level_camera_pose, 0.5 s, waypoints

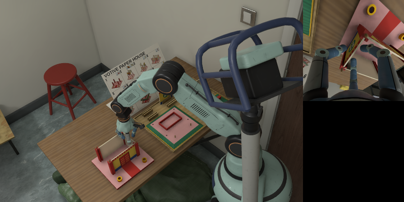R -241 1270 1052, -1 100 0, -76 0 -65, 39, tips 0 -28 147, 24 14 146, -24 14 147. Base. Camera 1376, -7 69 72, 100 10 0
R440817513499600500424500435039t500500500i500500500m500500500 B500500500

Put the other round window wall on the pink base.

R446804525500600500412500452040m499500500
